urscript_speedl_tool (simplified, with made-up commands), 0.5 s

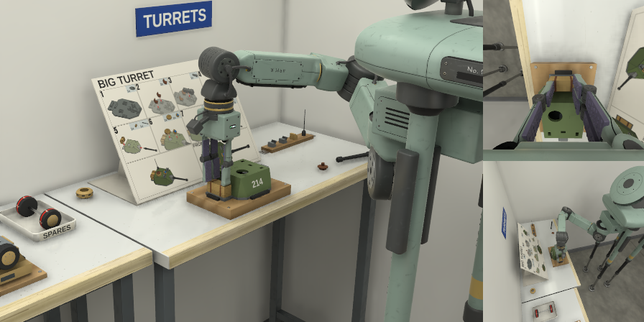R -41 535 1369, 0 100 0, -73 0 69, 33. Base. Camera 612, 1 34 94, 100 -2 0

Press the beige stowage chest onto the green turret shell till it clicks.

speedl(in_tool([0.000, 0.000, 0.020, 0.00, 0.00, 0.00]), a=5)
rq_move(186)
set_base([0.000, 0.000, 0.000])
